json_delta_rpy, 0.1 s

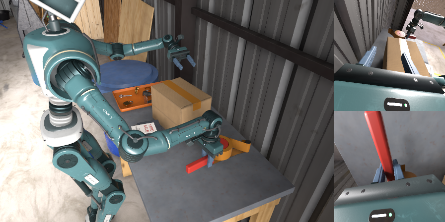R 474 -446 867, 1 0 -100, -16 99 0, 22. L 616 32 1068, 11 -93 -35, -99 -12 0, 70. Base. Camera 47 -1050 1609, 32 76 -56, 92 -39 -1

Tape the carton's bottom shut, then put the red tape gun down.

{"right": {"grip": 0.00}, "base": {"forward": -0.2, "left": -15.3, "turn_left": 0.1}}
